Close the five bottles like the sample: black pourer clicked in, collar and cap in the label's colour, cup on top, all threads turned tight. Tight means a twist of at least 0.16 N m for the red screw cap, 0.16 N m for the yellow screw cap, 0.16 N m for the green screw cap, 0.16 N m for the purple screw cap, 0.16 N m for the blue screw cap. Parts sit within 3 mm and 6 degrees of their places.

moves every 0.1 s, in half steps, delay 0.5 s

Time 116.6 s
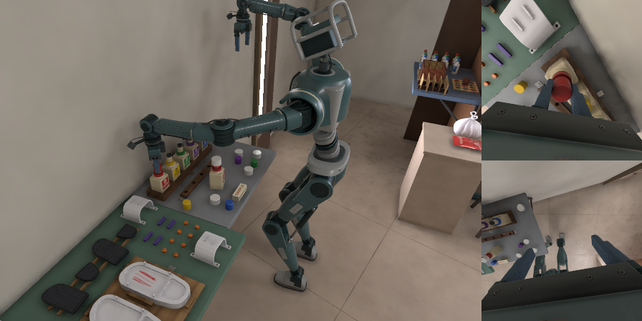C536 R499643689499600500543500590110e572607687 L409722529499600501498499600033e481664506

L500500500500492500500
L500500500500456500500
L500500500500416500500
L500500500500400500500
L502500500500398500500e500492498
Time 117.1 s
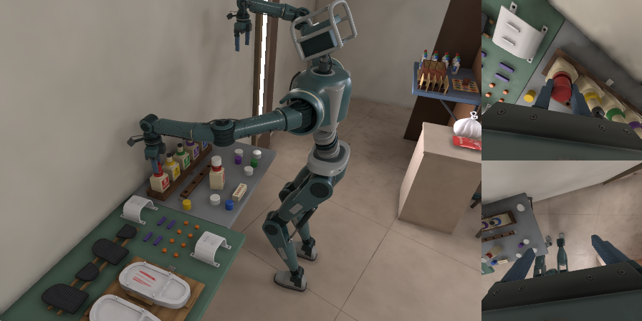C536 R499643689499600500543500590110e572607687 L409722529499600501501499600043e481664506

L502500500502396500500
L500498498502396500500
L500500498500396500500
L502502500500396500500
L502500502500396500500
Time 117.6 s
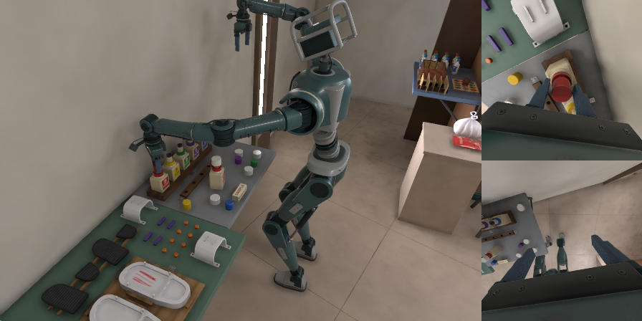C536 R499643689499600500543500590110e572607687 L409723529499600500436499577044e481664506

L502500500500396500500
L500500500500396500500
L500500500500396500500
L502500502500396500500
L502500502502404500460
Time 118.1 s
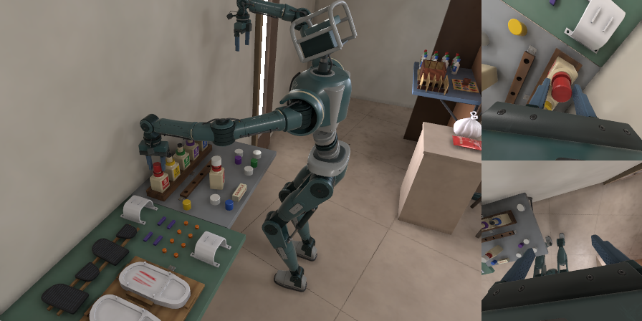C536 R500642689499600500543500590110e572607687 L409722529499600500402499481044e481663506

L500500500502442500460
L500500500500480500460
hold
L500500500500506500500
L500500498500542500500
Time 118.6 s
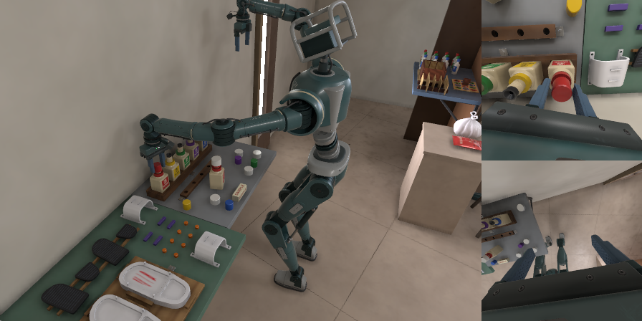C536 R500643689499600500543500590110e572607687 L410722529500600500456500410035e481664506

L500500498500580500500
L498500498500598500500
L498500498498600500500
L498500500498602500500
L498502500500600500500
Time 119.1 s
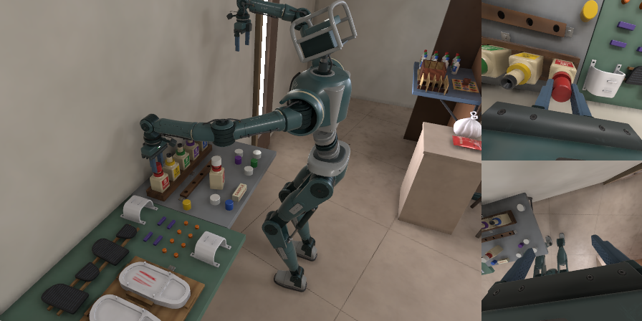C536 R499643689499600500543500590110e572607687 L410722529500600500440500420033e481664506

L500502500500602500500
L500500500498600500500
L500502500498600500500
L500502500500594500500
L500502500500580500500e500492500
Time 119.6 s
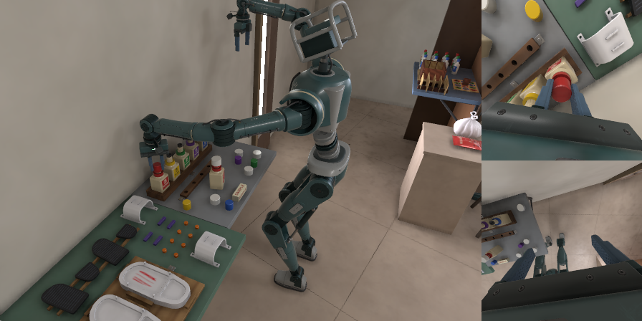C536 R500642689499600500543500590110e572607687 L409722529500600500400500492033e481664506

L500502500500564500500
L500502500500556500500
L500502500500554502500
L500502500500534502500
hold
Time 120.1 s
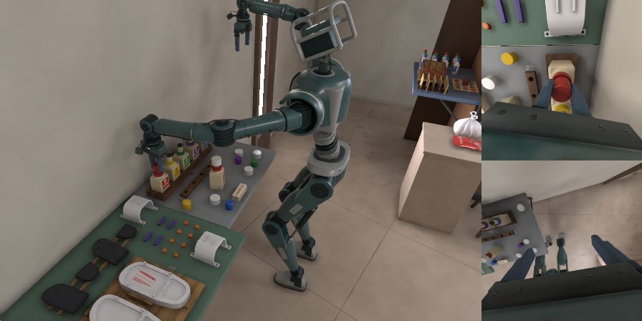C536 R500642689499600500543500590110e572607687 L409723529499600500430499572033e481664507

hold
L500502500500506500512
hold
L500500500
hold
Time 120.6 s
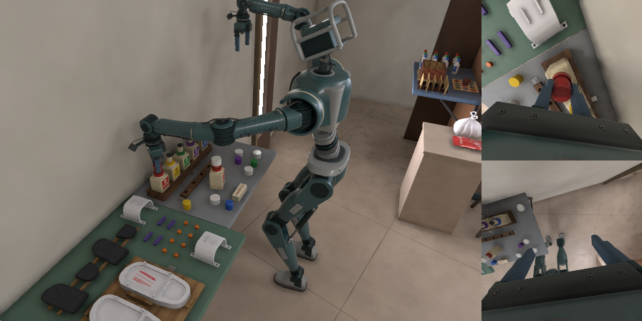C536 R500643689499600500543500590110e572607687 L409723529499600501457499590033e481663506

L500496500
L500488500
L500474500500498500500
L502460498500486500500
L505454493500468500503
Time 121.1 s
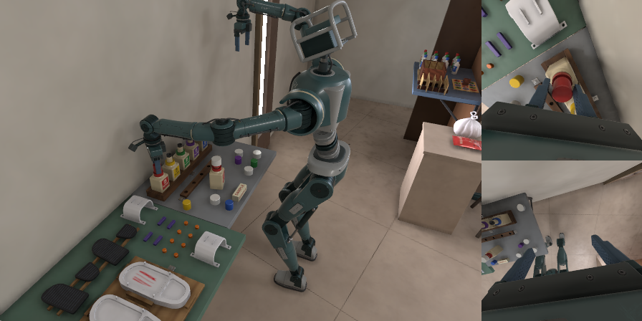C536 R500643689499600500543500590110e572607687 L409723529499600501459499591045e481663506

L512466484500446500500
L519482479500428500500
L521494477500416500500
L521498477502410500500
L521502479502406500500
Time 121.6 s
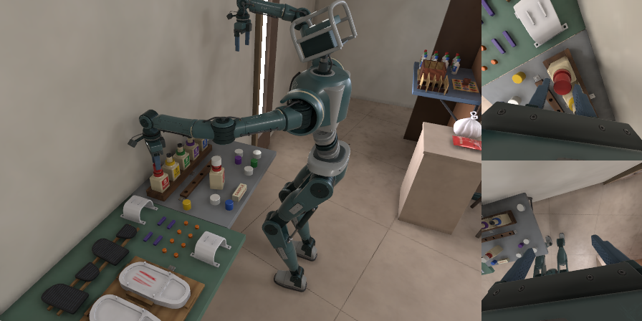C536 R500643689499600500543500590110e572607687 L410715528499600500449499586046e482660505

L521506481500408498500
L522510483500406498500
L522514483500406500500
L526520482500408500500
L530528481502406500500
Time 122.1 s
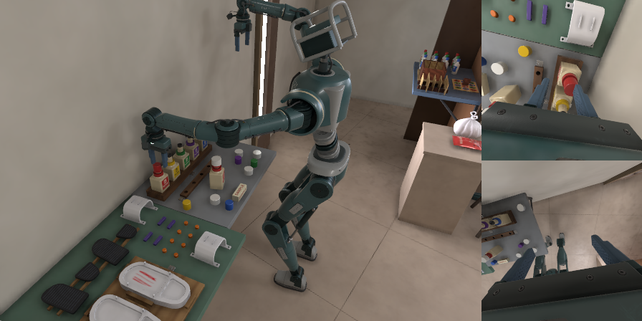C536 R500642689499600500543500590110e572607687 L415713522499600500401499517048e486660496

L535538478502406500500
L543548475500410500500e531502461
L554566468500416500500e542506455
L561578464500428500500
L559578465502448498500
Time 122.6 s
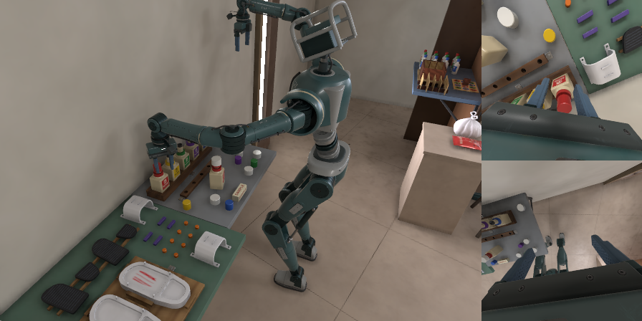C536 R500643689499600500543500590110e572607687 L422719517499600500424499434048e491662488

L550568470502468498500
L533546479500482500500
L520528487500492500500
L509516495
L502508500
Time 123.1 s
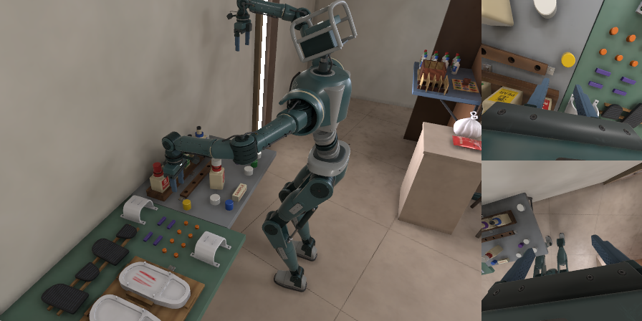C536 R500642689499600500543500590110e572607687 L436736509500600500476500403048e502664477

hold
hold
hold
L500520500
L500540500
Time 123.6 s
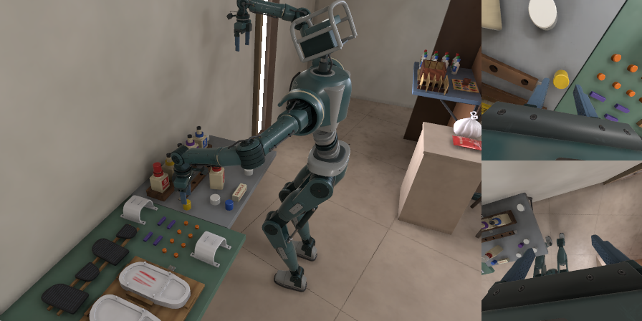C536 R499643689499600500543500590110e572607687 L441743505500600500485500401048e505665474

L500546500
L500538500
L500522500
L500508502
hold
L500500500500500500460
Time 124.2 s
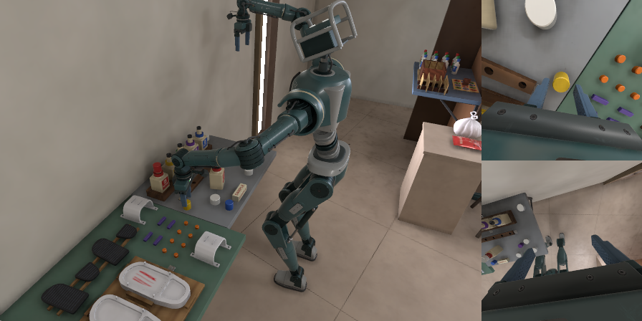C536 R499643689499600500543500590110e572607687 L441750505500600500485500401048e503667476

L500498498500500500460
L500498500500500500460
L500500500500500500466
hold
L500500500
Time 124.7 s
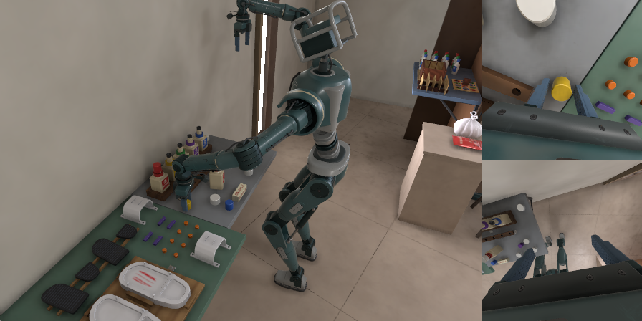C536 R500642689499600500543500590110e572607687 L441753506500600500485500401047e503668477

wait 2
L500486500500496500500
L497470505500490500500
L489450520500468500500
L480438539500442500500
L470434555500422500500
